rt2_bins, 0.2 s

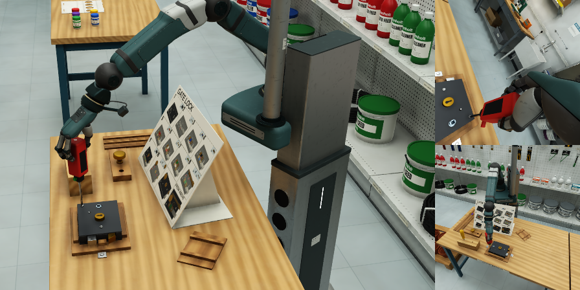R 206 673 223, 13 -3 -99, 4 100 -3, 36, tips 5 19 124, 24 67 124, 7 73 125. Base. Camera -1122 1404 1080, 63 -61 -48, -68 -73 3

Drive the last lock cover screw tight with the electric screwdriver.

0 123 129 130 129 127 131 200 129 128 128 128 128 128 128 128 128 128 128 128
